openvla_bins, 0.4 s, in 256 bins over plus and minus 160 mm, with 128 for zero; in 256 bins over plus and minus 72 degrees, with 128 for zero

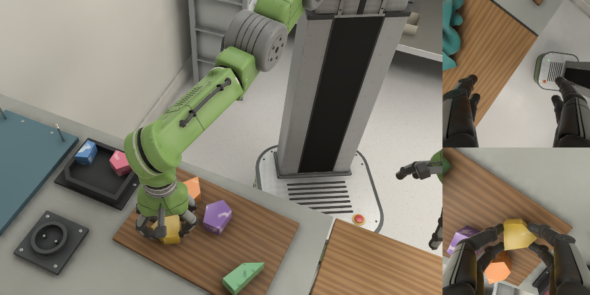R -107 158 905, 0 62 79, -100 6 -5, 37, tips 18 -26 147, 18 26 147, -18 28 147, -18 -28 147. L 384 110 834, -16 62 77, -16 -78 60, 126, tips 18 74 147, 18 -74 147, -18 -74 147, -18 74 147. Base. Camera 852, 0 -62 -79

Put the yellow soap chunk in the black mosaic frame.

125 106 106 123 123 128 43 128 128 128 128 128 128 128 128 129 128 128 128 128 128 128 128 128 128 255 128 128 128 128 128 128 128 128 128 128 128 128 128 128 128
